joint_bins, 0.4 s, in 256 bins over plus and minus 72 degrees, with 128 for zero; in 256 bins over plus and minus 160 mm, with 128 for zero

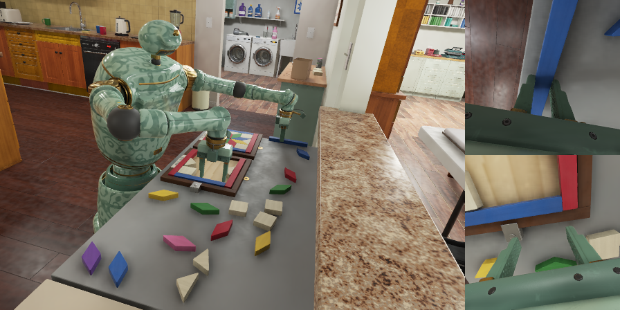R joints 114 40 -97 105 -119 103 -72, 543 -172 72, -2 0 -100, 97 24 -2, 70. L joints 87 55 -62 73 113 -115 -116, 618 436 31, 1 0 -100, 19 -98 0, 23. Torso joints 137. Base. Camera 962 -982 592, -36 83 -43, 90 43 8

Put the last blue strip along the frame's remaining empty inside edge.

127 116 124 81 134 124 91 162 138 132 125 141 143 113 146 0 128 128 128 128
